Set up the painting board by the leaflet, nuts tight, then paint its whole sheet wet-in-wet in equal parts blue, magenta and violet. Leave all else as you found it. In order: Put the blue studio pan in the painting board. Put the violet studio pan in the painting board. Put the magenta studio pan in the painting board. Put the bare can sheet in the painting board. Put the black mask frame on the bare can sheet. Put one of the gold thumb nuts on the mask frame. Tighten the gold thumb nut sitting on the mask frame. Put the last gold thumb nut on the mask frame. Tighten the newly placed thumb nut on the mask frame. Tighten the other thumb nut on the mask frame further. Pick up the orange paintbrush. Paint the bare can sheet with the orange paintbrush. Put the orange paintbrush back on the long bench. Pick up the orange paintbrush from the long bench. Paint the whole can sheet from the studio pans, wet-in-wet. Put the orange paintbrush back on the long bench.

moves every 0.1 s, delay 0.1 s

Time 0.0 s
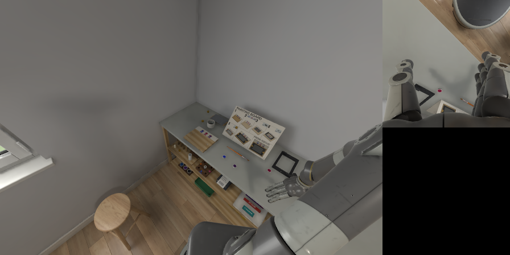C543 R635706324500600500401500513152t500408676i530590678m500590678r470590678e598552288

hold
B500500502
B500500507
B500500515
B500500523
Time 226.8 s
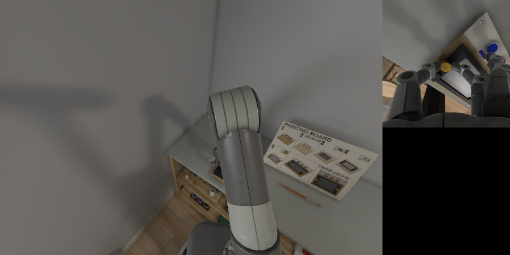C543 R545690369503600501600497509023t500475674i530602672m500521677r470603672e521545309

R500500500t500507498i500508496m500486496r500507496
R500501500500501500500i500492505m500487496r500492505
R500500500500504500500t500508498i500492505m500487496r500492505
R500500500500522500500i500492505r500492505
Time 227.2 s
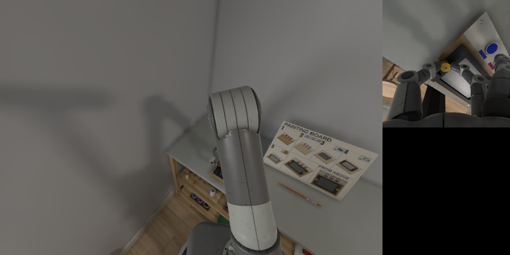C543 R546690369503600501600497507021t500476675i530610668m500520677r470610668e521545309

R500500500500541500500i500492505r500492505
R499500499500549500500t500509497i500492505m500486495r500492505
R499501499500547500500t500511496i500492504m500483493r500492504
R499501499500529500500t500513495i500493503m500479491r500493503
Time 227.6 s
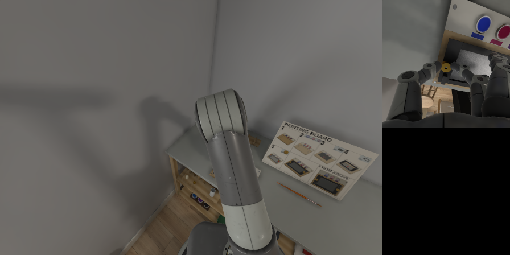C543 R546690369502600499582498443018t500478674i530600674m500519677r470601674e513549310

Rt500513495i500494503m500476490r500494503
R496500497500501501500t500515494m500474488
Rt500516493m500471486
R496500497
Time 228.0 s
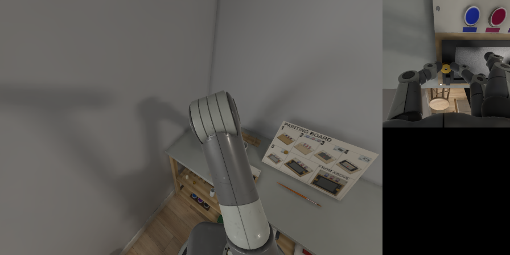C543 R546690369502600499576498436016t500479674i530595676m500518677r470595676e512549310

Rt500512496m500478491
Rt500504499m500492498
Rt500499500m500501500
Rt500498500m500502500
R496501497499497500500
R498500498500488500500
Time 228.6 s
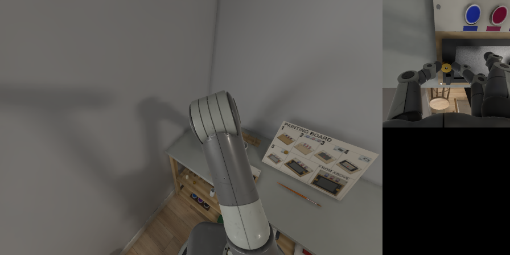C543 R546690369502600499577498436023t500477674i530595677m500523678r470595676e512549310

R499500500500479500500m500497499
R500500500500475500500m500496499
R500500500500474500500
R500499500500475500500m500496498
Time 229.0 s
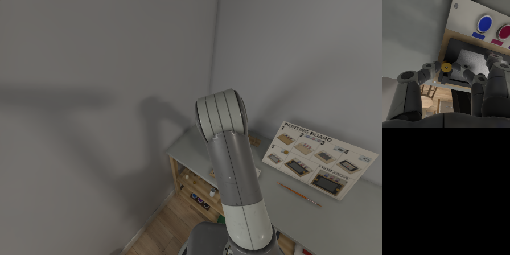C543 R545690369502600500595498468023t500476674i530595677m500522678r470595676e516547309

R501499500500475500500t500501499m500495498
R500500500499475500500
R500500500499477500500t500502499
R500499500500486500500
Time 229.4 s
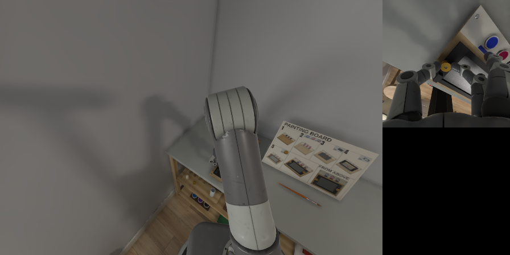C543 R546690369503600500600497505022t500475674i530595677m500521677r470595676e521545309

Rm500496499
hold
R500500500t500503499
Rt500500501i500530481m500497500r500530481
Rt500504499i500524485m500490497r500524485
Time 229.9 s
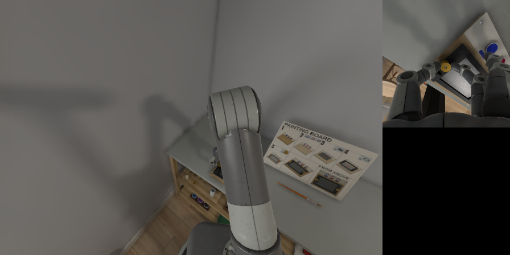C543 R545690369503600500600497509022t500476674i530595677m500521677r470595676e521545309

R500501500t500507499i500509494m500487496r500509494
R500501500t500507498i500497502r500492505
R500500500500504500500t500508498i500497502m500487496r500492505
R500500499500522500500t500510497i500501499m500484494r500492505
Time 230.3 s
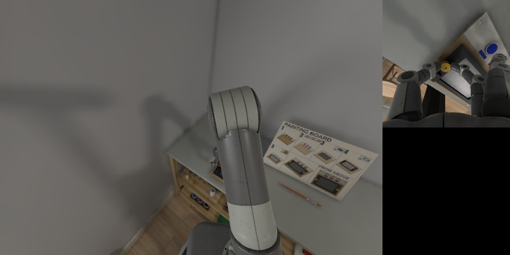C543 R546690369503600500600497508021t500476675i530609670m500520677r470612667e521545309

R500501499500541500500t500509498i500501500m500486495r500492505
R499501500500549500500i500501499r500492504
R499500500501547500500t500510497m500483494r500492504
R499500499500529500500t500512496i500499500m500479492r500493504
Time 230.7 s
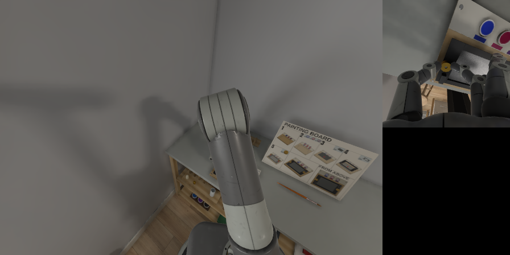C543 R546690369502600499586498450019t500477675i530607671m500520677r470601673e513548310

R497500498500510500500t500513495i500496502m500476490
Rt500515494i500494503m500474488
Rt500517493i500494503m500471486
Rt500512495i500496502m500478491
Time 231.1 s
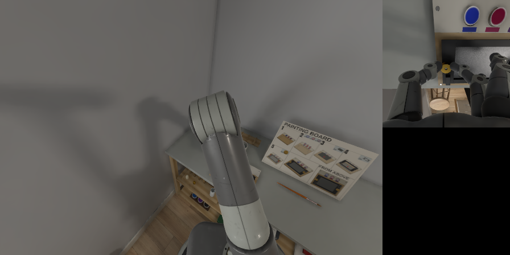C543 R546690369503600500576498435017t500479674i530604672m500519677r470596676e511549310

Rt500504499i500501499m500492498
R496500497t500499500i500504498m500501500r500501500
R496500497499499501500t500497500m500502500
R497501497499497501500
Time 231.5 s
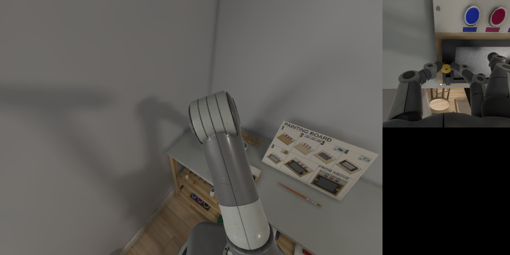C543 R546690369503600500576498435019t500478675i530602673m500520678r470596676e511549310

R499501499500488500500
R499500500500479500500
R500499500500475500500m500497499
R500499500500475500500
